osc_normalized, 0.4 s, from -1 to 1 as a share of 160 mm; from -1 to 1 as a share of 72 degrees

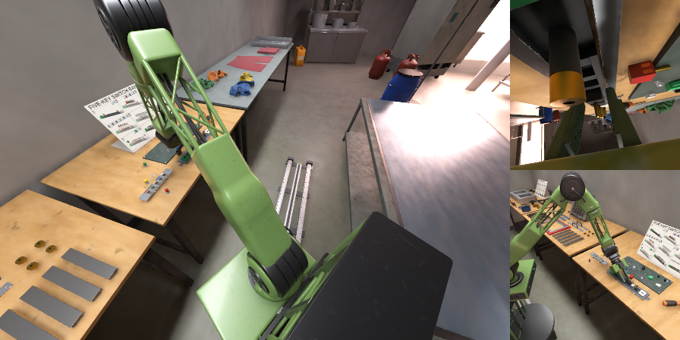R 849 -157 24, 36 -62 -69, 87 50 0, 32. Base. Camera -1 141 676, 50 -46 -74, -68 -74 0

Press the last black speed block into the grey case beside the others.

[0.075, 0.041, 0.194, 0.076, 0.037, -0.067, 0.39, 0.000, 0.000, 0.000]
